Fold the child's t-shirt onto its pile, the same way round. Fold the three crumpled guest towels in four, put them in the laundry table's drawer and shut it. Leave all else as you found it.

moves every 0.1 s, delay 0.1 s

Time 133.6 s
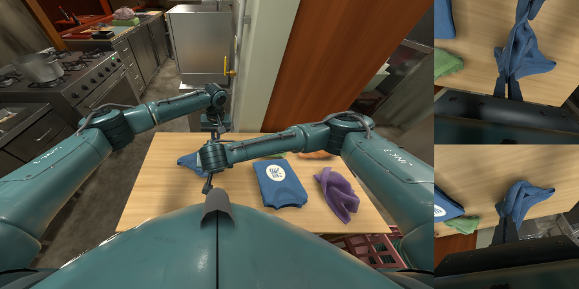C549 R501619327500585553400500500004e575563307 L501620353500600500400500499007e441562308 E500549

hold
hold
R502505499 L502505499
R504511498 L504511498499501500500
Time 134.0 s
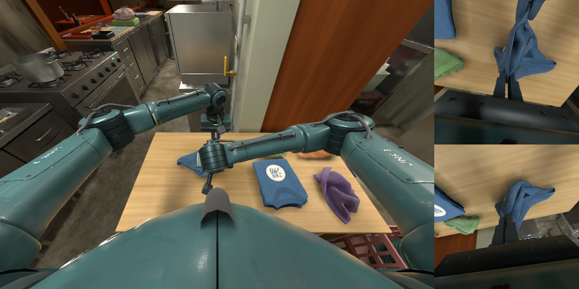C549 R501619327500585553400500500004e575563306 L501620353500600501400500499007e441562308 E500549

R506515497 L505515497
R507516497 L505516498
R507517497 L507517497
R507517497 L508518497
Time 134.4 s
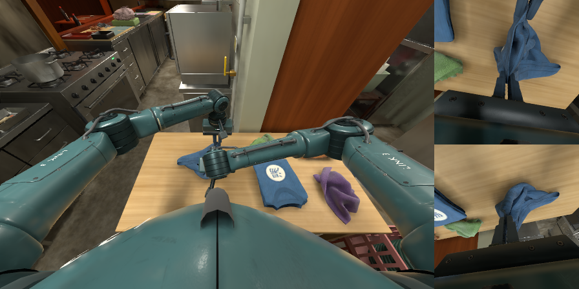C549 R503626326500585553400500500004e577567305 L503627352500600500400500500007e444566307 E500549

R509519497 L508518497
R510519497e507506496 L509518497
R511519496 L511519496
R511519496 L512520496
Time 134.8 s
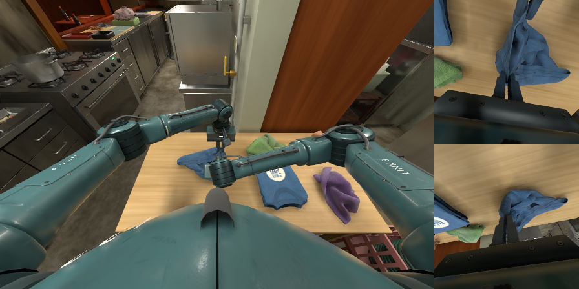C549 R507634324500585553400500500004e580570303 L507635351500600499400500500007e449570305 E500549

R513520496 L514520496
R515520496 L515519496
R515518496 L515518496
R515517496 L514517497501500500500
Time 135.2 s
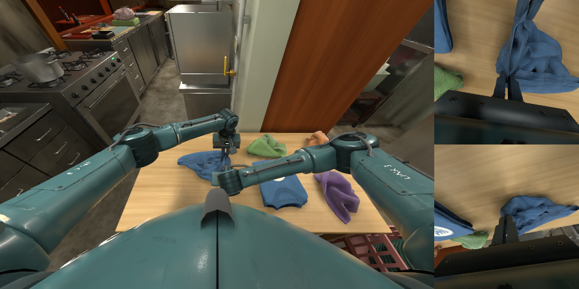C549 R513643323500585553400500500004e585574299 L513644349500600499400500500007e457573303 E500549

R513514497e509501496 L513514498
R511510497 L511511497
R508508498499500500500 L509508498
R508507498 L508506498
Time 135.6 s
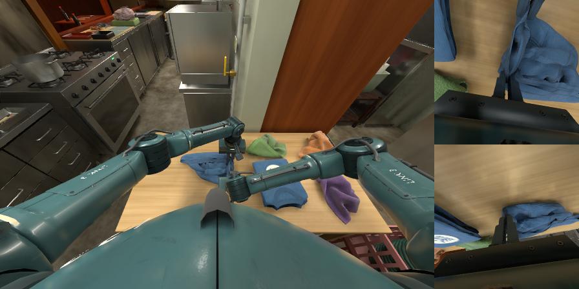C549 R519649321500585553400500500004e588575298 L518650348500600500400500500007e464575301 E500549

R507505498 L507505498
R506504498 L506505498
R505504499 L505504499
R504503499 L504503499
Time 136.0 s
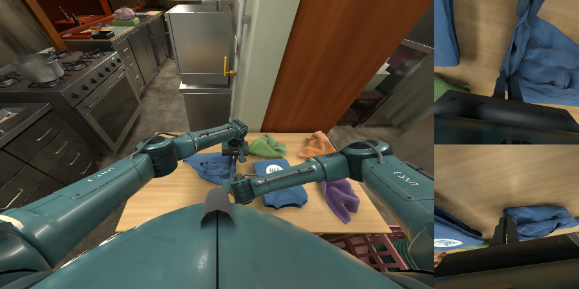C549 R521651321500585553400500500004e591575296 L521652347500600500400500500007e468576299 E500549

R503502499 L503502499
R502501499 L502501500
hold
L501500500
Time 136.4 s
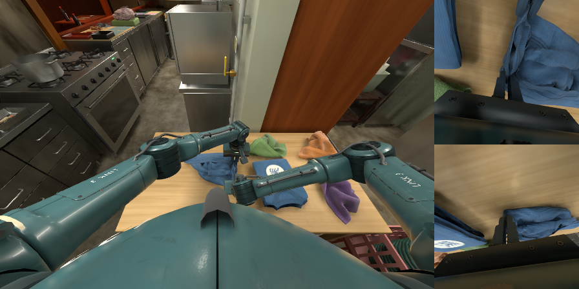C549 R523652320500585553400500500004e592575296 L523653347500600500400500500007e469576299 E500549

hold
hold
R501500500500500500510 L501500500500500500503
R501499500500500500521 L501499500500500500518
R502498501 L501499500
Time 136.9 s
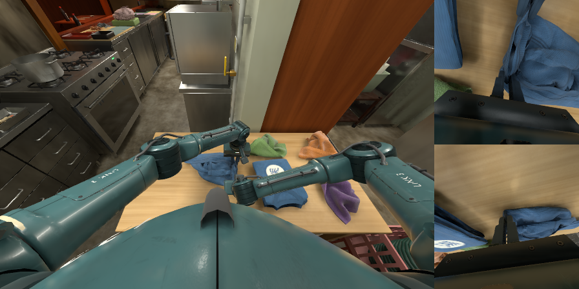C549 R523651320500585553400500500015e592575296 L523652347500600500400500500020e469576299 E500549

R502498501500500500525 L501499500500500500520
R501498500 L501498500
R501498500500500500517 L501498500500500500516
R502499500 L501499500
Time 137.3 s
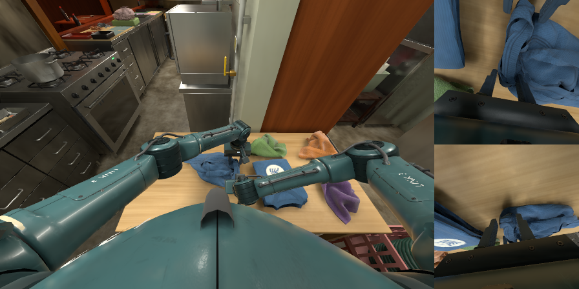C549 R524651320500585553400500500049e593575296 L523652347500600500400500500049e470575299 E500549

R501498500 L501498500
R499490497 L501490500
R497482494 L499481500
R498477493e501490504 L498475500e487488510
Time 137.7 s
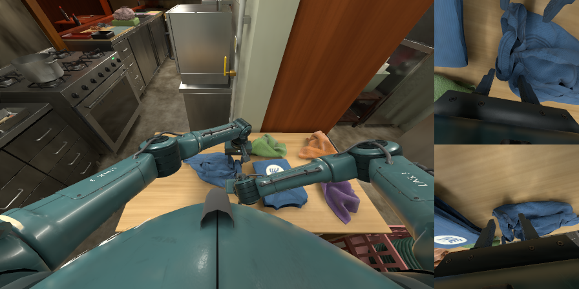C549 R523646319500585553400500499050e593573296 L524647347500600500400500500050e468574300 E500549

R498475492e501488505 L498473501
R499476493e501490504 L498474500499501500500
R500477494e502491503 L496477499
R501479495498497498500e503488503 L493480500500502500500
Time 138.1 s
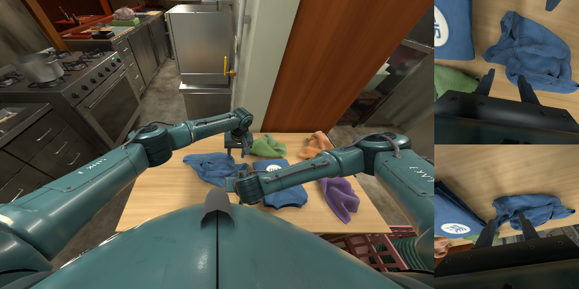C549 R523635316499585553400500499050e594568298 L522636347500600500400500500050e462569304 E500549

R503482496496493496500e508483503 L489483500500505500500
R508484497494490496500 L483485499500506500500
R512485497493489496500 L477486498499506500500
R516486498493489495500 L470486498499506500500
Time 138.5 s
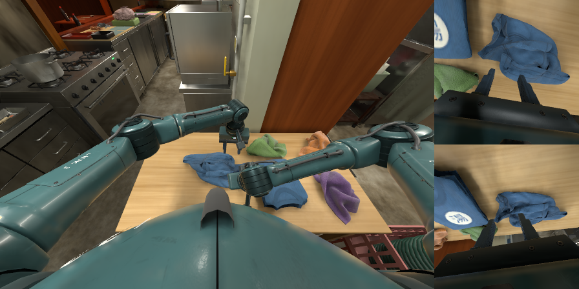C549 R526628314498589545401505486050e599560298 L515629346500600500400500509050e452566306 E500549

R519486498493488494500 L463487498500506500500
R521487498493488495500 L459489497500506500500
R523488498493488495500 L455489496499506500500
R522489498493488495500 L453489496499506500500e454492494
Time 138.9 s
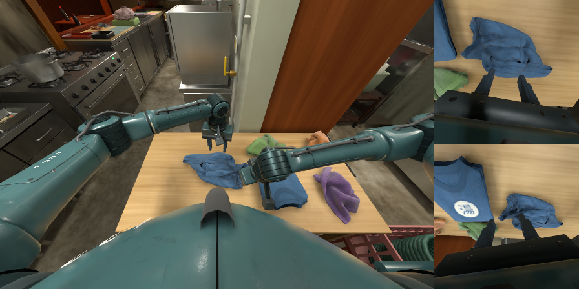C549 R535622313498593535406510467050e609551293 L497623345500600500402500518050e433565306 E500549

R520489499493488495500 L451490495500506500500e455491492
R518489500492488495500 L450491495500507500500e456493488
R516489500492488496500 L452491494499507500500e459493486
R514490501493487497500 L455491494499506501500
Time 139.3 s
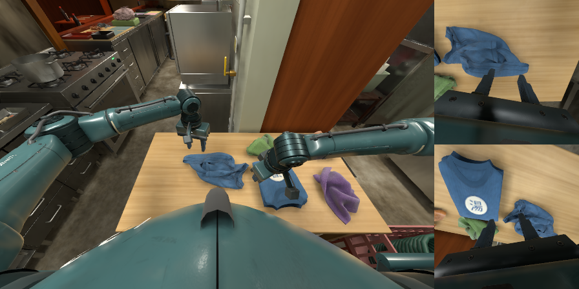C549 R544617313499597524415512449050e616544287 L476619343501600500404501528050e413562301 E500549

R513490501494487498500e509487491 L459491494500506501500e482496493
R512490501494488498500 L462490493500506500500e470493483
R511492502494488498500 L465490491500506499500e470491482
R510493502494488498500 L468491488500506500500e473492482
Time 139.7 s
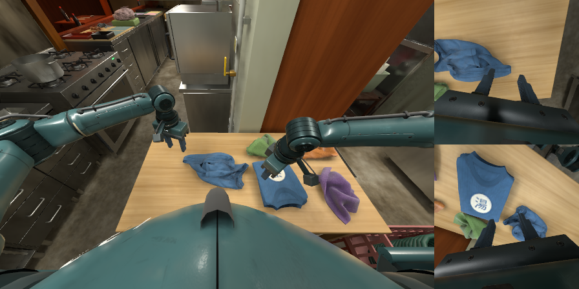C549 R549613313498599515427509432050e619540284 L459614339501600500407500537050e399558293 E500549

R510492502495488498500 L471491486500506500500
R509493502495489498500 L474492484499505500500
R507494502495490499500 L475493484499505500500
R507495503495491499500 L477494484500505500500
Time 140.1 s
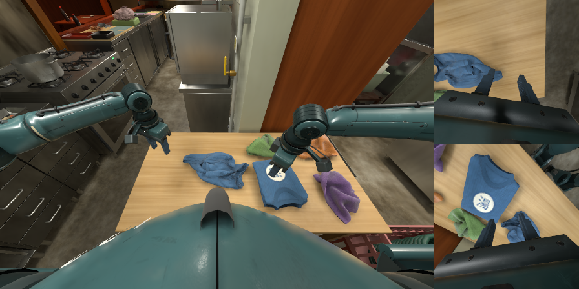C549 R553610314498600507440504420050e621538282 L446610332501600500411501545050e389555284 E500549

R506496503496492499500 L479494485500504500500
R505496502497493499500 L482495486500503500500
R504497502497494499500 L485496488499503500500
R502498501498496499500 L491498493
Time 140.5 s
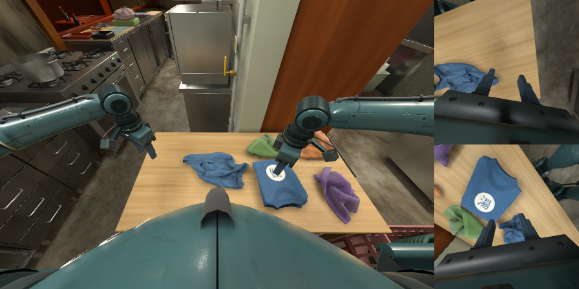C549 R555608315499600501449500414050e621537282 L438608326501600500413501550050e382553276 E500549

L497499498
L500500500500500501500
hold
hold
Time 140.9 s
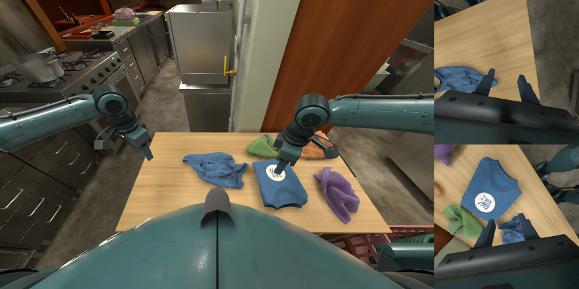C549 R555608315500600500450500413050e620537282 L437608325500600500413500550050e382553276 E500549

R497500504500503500500 L503503504500498500500
R494501507500506500500 L507505508500497500500
R491502509500507500500 L509507510500496500500
R490502510500507500500 L510508511500495500497
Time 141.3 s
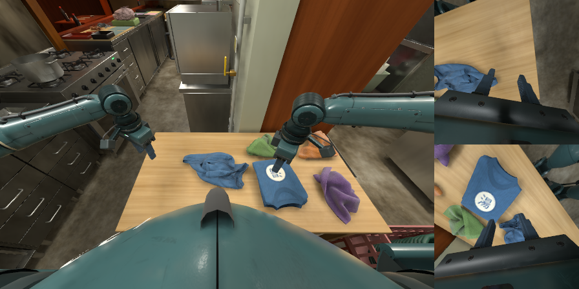C549 R553608318500600500444500417050e618537284 L440610328500600499411500546050e384555278 E500549

R489503511500508500500 L510510512500494500500
R489504511500509500497e488498512 L511511513501493500500
R488505512500510500500 L512511513501493500500
R487506512500510500500 L512512513500493500500
